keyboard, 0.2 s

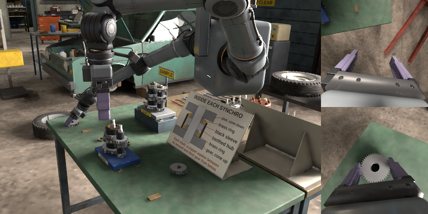R -518 709 1698, -61 77 19, 29 0 96, 78. L -149 286 775, 0 100 0, 22 0 -97, 94. Base. Camera 732, 0 34 94, 100 -1 0

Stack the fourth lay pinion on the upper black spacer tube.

R> r10 x10
